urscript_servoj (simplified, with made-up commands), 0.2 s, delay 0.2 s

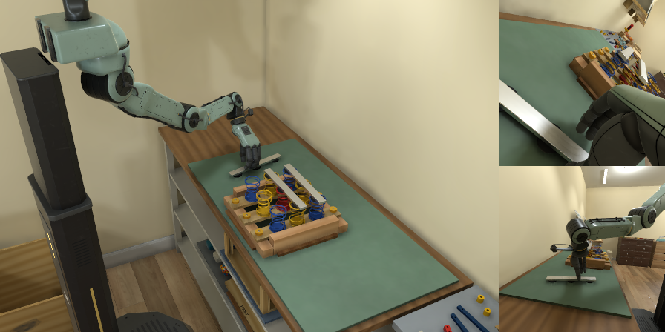R joints -26 46 38 -32 -105 109, 666 165 54, -12 -1 -99, 4 -100 0, 46, tips 19 23 149, 27 89 150, 5 89 150, -17 89 145. Torso joints 712. Camera -312 -1288 1112, 48 71 -52, 83 -56 -1
servoj([-0.4558, 0.8103, 0.6637, -0.5605, -1.8275, 1.8972])
rq_move(153)
set_thumb([0.019, 0.023, 0.149])
set_index([0.027, 0.089, 0.150])
set_middle([0.005, 0.089, 0.150])
set_ring([-0.017, 0.089, 0.145])
set_torso([0.712])

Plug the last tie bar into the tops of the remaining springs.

servoj([-0.4550, 0.8057, 0.6736, -0.5588, -1.8271, 1.8932])
rq_move(158)
set_thumb([0.019, 0.025, 0.149])
set_index([0.027, 0.087, 0.150])
set_middle([0.005, 0.087, 0.150])
set_ring([-0.017, 0.088, 0.145])
